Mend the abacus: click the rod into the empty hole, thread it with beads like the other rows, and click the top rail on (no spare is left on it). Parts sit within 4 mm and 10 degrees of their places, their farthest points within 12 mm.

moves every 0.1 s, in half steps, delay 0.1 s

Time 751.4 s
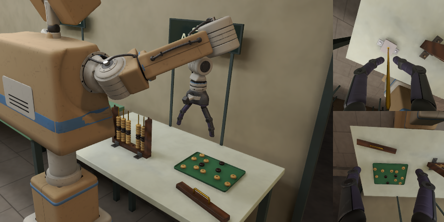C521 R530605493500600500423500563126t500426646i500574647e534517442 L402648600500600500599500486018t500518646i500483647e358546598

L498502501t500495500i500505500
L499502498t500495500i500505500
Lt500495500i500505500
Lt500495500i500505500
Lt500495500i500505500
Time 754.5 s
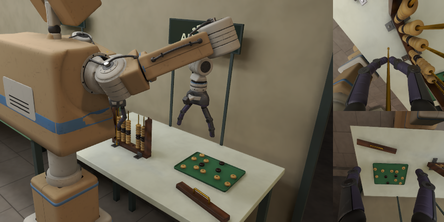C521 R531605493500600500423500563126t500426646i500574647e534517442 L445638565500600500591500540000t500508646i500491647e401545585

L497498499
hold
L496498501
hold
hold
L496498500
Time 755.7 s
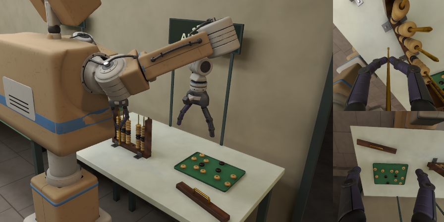C521 R531605492500600500423500563126t500426646i500574647e534517442 L450639568500600500592500540000t500508646i500491647e405546582

L552500526
L547502523
L539502520
L526504512
L514508508
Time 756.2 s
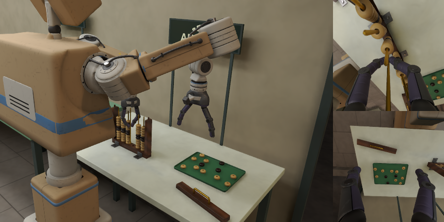C521 R531605492500600500423500563126t500426646i500574647e534517442 L463640574500600500591500541000t500508646i500491647e414548573

L505508502
hold
hold
L496496500
hold
hold
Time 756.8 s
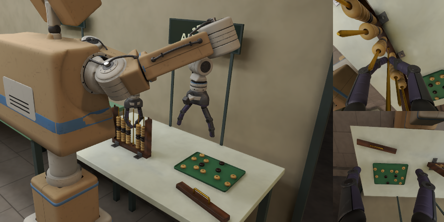C521 R531605492499600500423500563126t500426646i500574647e534517442 L464641575500600501591500541000t500508646i500491647e415549572

hold
hold
L493496498
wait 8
L497500499
L497502499
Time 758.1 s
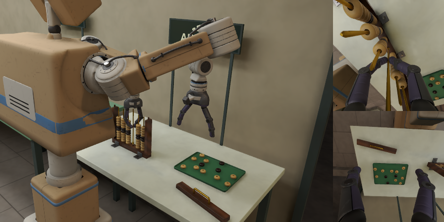C521 R531605492499600500423500563126t500426646i500574647e534517442 L464641575500600501591500541000t500508646i500491647e415549572

L497504499
L497502499
L497504499
L496506500
L495506498
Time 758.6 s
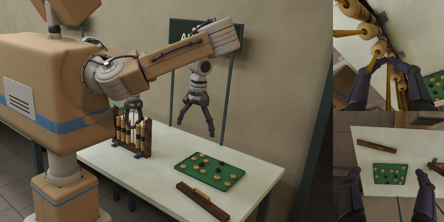C521 R531605492499600500423500563126t500426646i500574647e534517442 L464643575500600500591500541000t500508646i500491647e415550572

L495506498
hold
L496500500
hold
hold
L496502500
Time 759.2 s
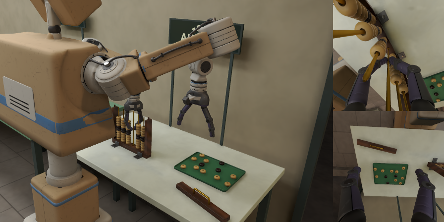C521 R531605492499600500423500563126t500426646i500574647e534517442 L464644575500600501591500541000t500508646i500491647e415551572

L496508500
L496512500498502501500
L496512500
L496512500499500498500
L496516500
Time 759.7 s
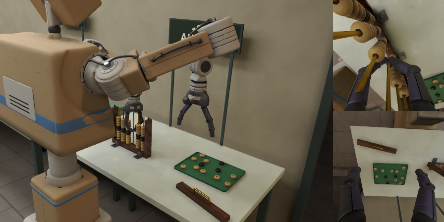C521 R531605492500600500423500563126t500426646i500574647e534517442 L464647575500600500591500540000t500508646i500491646e416552571

L494516500
hold
hold
hold
L493502498
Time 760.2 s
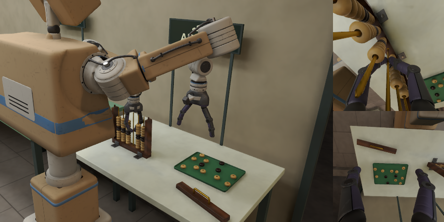C521 R531605492499600500423500563126t500426646i500574647e534517442 L464647575501600500591499541000t500508645i500491646e416553571

L493494498
L496492500
R495496498
hold
hold
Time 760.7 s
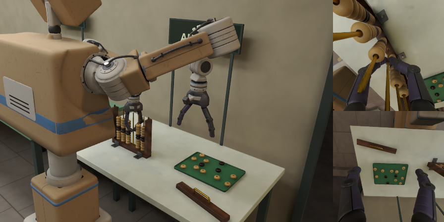C521 R531605492499600500423500563126t500426646i500574647e534517442 L464646575500600500591500541001t500508646i500491647e415552572

hold
Lt500496498i500507497
L495498498t500499499i500503499
Lt500501500i500499500
L496498500t500503500i500497500
Lt500505500i500495500
L496494500t500517500i500483500
L495476498t500517500
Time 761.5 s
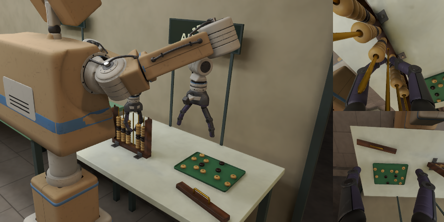C521 R531605492499600500423500563126t500426646i500574647e534517442 L464646575500600500591500541009t500513646i500487647e415552572

L496454500
L496428500
L496406500
L496394500e495422498
L495392498e498414488
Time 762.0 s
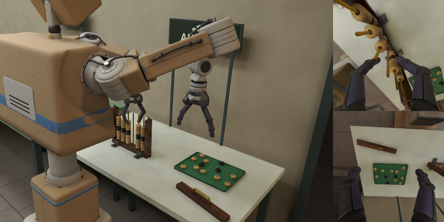C521 R531605492499600500423500563126t500426646i500574647e534517442 L464630575501600500591499541039t500528646i500473647e413539574

L492396501e494416485
L484406504e489426487
L469428509e475440501
L451448516
L428472524
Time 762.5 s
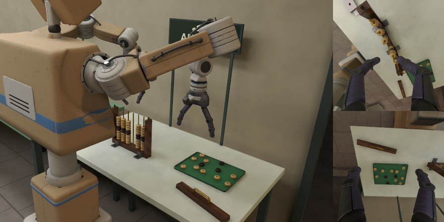C521 R531605492499600500423500563126t500426646i500574647e534517442 L461608576501600500591499541039t500528646i500472647e406520575

L411488531
L399496533
L395498534
L396498536
L396498536
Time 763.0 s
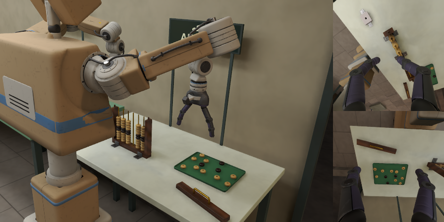C521 R530605492499600500423500563126t500426646i500574647e534517442 L437605585501600500591499541039t500528646i500472647e382518588

L396498536
L394498537e410498516
L398498536
L409498531
L432498523
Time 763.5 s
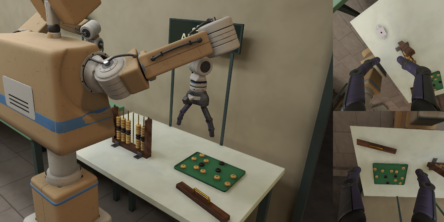C521 R530605493499600500423500563126t500426646i500574647e535517442 L411605594501600500591499541039t500528646i500472647e357518592

L452498515
L474498505
L491498499501500502500
hold
hold
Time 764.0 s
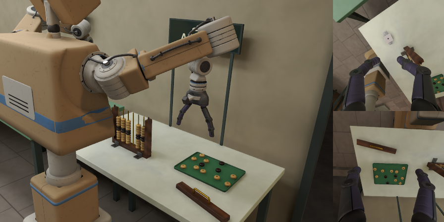C521 R530605493500600500423500563126t500426646i500574647e534517442 L403605597500600500591500541039t500528646i500472647e352519592

L499496498
hold
L502496499
hold
hold
hold
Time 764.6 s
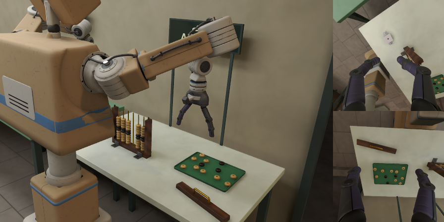C521 R530605493500600500423500563126t500426646i500574647e534517442 L404605598500600500591500541039t500528646i500472647e352519592

B500500501
B500501509
B501502525
B502504542
B502506556
B502507565
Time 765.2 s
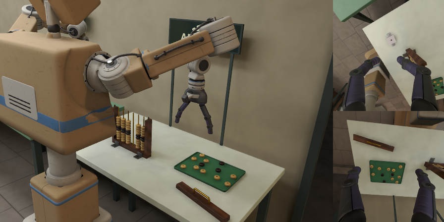C521 R528605504499600500418500557126t500426646i500574647e537517457 L393605597500600500588500548039t500528646i500472647e340519587

B502507569
B502506565
L500496496 B502506557
B502504544
B501503527
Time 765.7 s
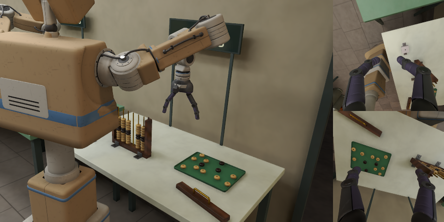C521 R516605532500600500407500537126t500426646i500574647e536517487 L364605593500600500575500567039t500528646i500472647e315519572

hold
hold
hold
hold
hold
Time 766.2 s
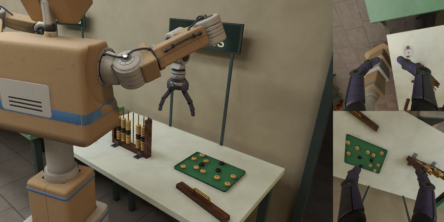C521 R515605536500600500406500534126t500426646i500574647e535517490 L360605592500600500572500569039t500528646i500472647e314519570

hold
R503506497t500509500i500491500
R509516497t500512500i500488500
R511520496500498500500t500511500i500489500
R511520496t500508499i500490499
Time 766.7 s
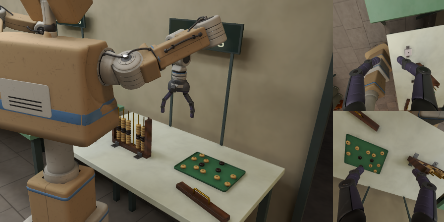C521 R516608536500600499406500533109t500437646i500562647e536519490 L360605592500600500573500569039t500528646i500472647e314519570

R516528496500496500500t500506500i500489500
R520534497500494500500t500506500i500489500
R524538495502494499500t500506500i500488500
R524542495502494499500t500507500i500489500
R524544495502492499500t500507500i500489500
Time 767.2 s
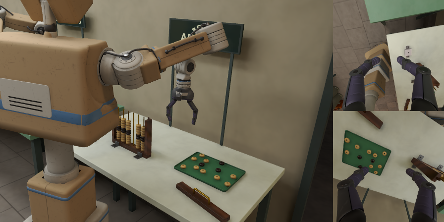C521 R522617535500600500404500529083t500447646i500546647e539525489 L360605592500600500573500569039t500528646i500472647e314519570

R526544495500492500500t500508500i500488500e510536503
R526542495500492500500t500508500i500488500e511538500
R524544495502492499500t500508500i500488500e510538498
R524544495501490497500t500508500i500495500e507538502
R526544495501490497500t500510500i500495500
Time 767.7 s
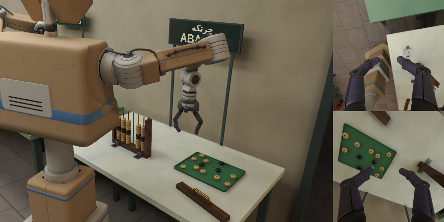C521 R529631535500600499402500520054t500460646i500531647e541534489 L360605592500600500573500569039t500528646i500472647e314519570

R526544495500492500500t500512500
R524544495500492500500t500502500i500495499
R522546496502492499500t500509498i500483495e500538506
R522544496502492499500t500503499i500496499e503538501
R522544496502492499500t500512498i500488497
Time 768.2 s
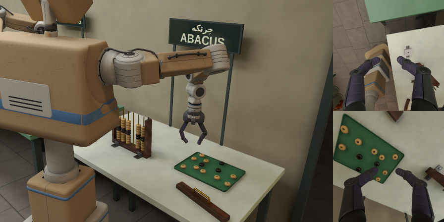C521 R535642534500600500401500514031t500471645i500519644e542542489 L360605592500600500573500569039t500528646i500472647e314519570

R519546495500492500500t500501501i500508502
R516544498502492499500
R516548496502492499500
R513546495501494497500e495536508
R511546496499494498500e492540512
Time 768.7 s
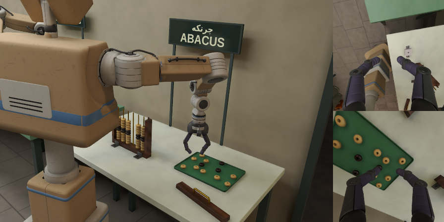C521 R540655534500600500400500507037t500473646i500526646e541550491 L360605592500600500573500569039t500528646i500472647e314519570

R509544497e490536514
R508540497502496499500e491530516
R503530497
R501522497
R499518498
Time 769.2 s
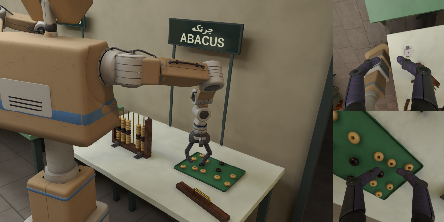C521 R542665533500600500400500504038t500472646i500527646e540557493 L360605592500600500573500569039t500528646i500472647e314519570

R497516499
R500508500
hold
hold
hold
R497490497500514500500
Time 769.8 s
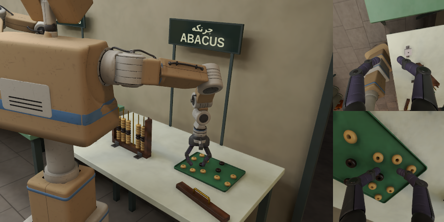C521 R542667534500600500400500504038t500472646i500527646e539559494 L360605592500600500573500569039t500528646i500472647e314519570

R496484495500526500500
R496484495500532500500
R496488495500534500500
R493490492500536500500
R493490492500536500500
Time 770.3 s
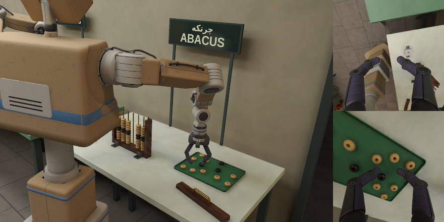C521 R541665533500600500404500528038t500472646i500527646e540558491 L360605592500600500573500569039t500528646i500472647e314519570

R493492492500536500500
R493494492500536500500
R492494490500536500500
R492496490500536500500
R492498490501536502500
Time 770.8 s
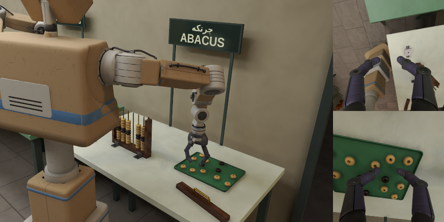C521 R540664531500600500418500557038t500472646i500527646e541559489 L360605592500600500573500569039t500528646i500472647e314519570

R492498490500534500500e500500500
R492498490500536500500
R491500493500536500500
R492502490500536500500
R492504490500534500500
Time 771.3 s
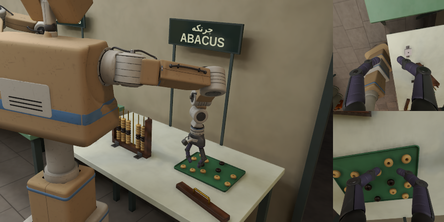C521 R538664529500600500441500580038t500472646i500527646e542560487 L360605592500600500573500569039t500528646i500472647e314519570

R495510491500524500500
R493514494500514500500
R496510495
hold
hold
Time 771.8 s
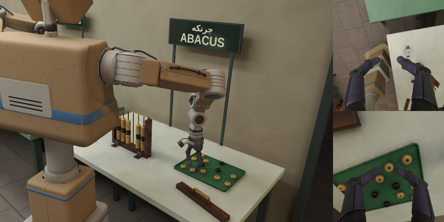C521 R537667528500600499454501589038t500472646i500527646e541562487 L360605592500600500573500569039t500528646i500472647e314519570

hold
R497510499t500505500i500496500
R496522500502500499500
R495520498t500505500i500496500
R497510499t500505500i500496500
Rt500505500i500496500
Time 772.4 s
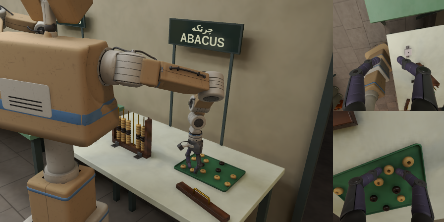C521 R536671528500600500454500589029t500478646i500523646e540564487 L360605592500600500573500569039t500528646i500472647e314519570

R499500498t500505500i500496500
Rt500505500i500496500
Rt500502499i500497499
R497500499t500503499i500495499
Rt500504498i500494498
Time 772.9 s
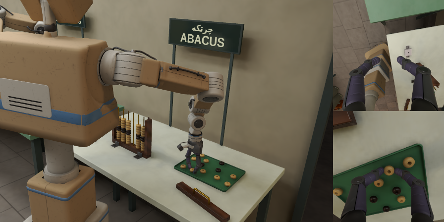C521 R536671528500600500454500589023t500481646i500521646e540564487 L360605592500600500573500569039t500528646i500472647e314519570

R497496499
R497478499
R496454500
R485426506501494502500
R475408513501488502500e509452501
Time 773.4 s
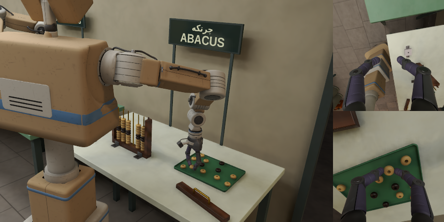C521 R535663528500600500453500588022t500482646i500520646e542560485 L360605592500600500573500569039t500528646i500472647e314519570

R463404522500478500500e503450514
R455412527499470498500e495458527
R450422531498464501500e489464538
R448428532498462501500
R445434531498464501500
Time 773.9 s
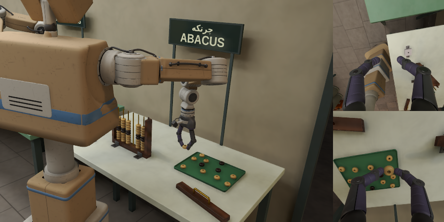C521 R524642536500600501431500572022t500482646i500520646e541549491 L360605592500600500573500569039t500528646i500472647e314519570

R445434531500464500500e478452544
R443434532500462500500e471438549
R442436534500462500500e464434552
R439440536498464501500e454436555
R437444538498464501500
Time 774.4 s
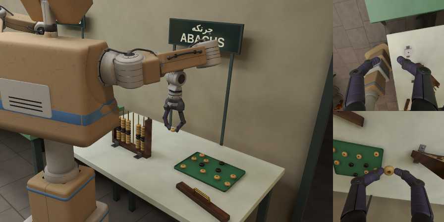C521 R510626545500600501411500546022t500482646i500520646e534534502 L360605592500600500573500569039t500528646i500472647e314519570

R435450539500462500500
R434456540500462500500
R431460543500464500500e440464550
R427464544501464502500e431460549
R429472543501464502500
